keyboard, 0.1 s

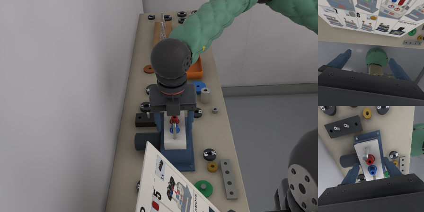R 1 531 502, 0 100 0, 100 0 -2, 71. L 134 400 117, 0 100 0, 17 0 99, 110. Camera 633, -5 67 74, 100 8 0

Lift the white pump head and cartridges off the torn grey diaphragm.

R> f4 L> d1
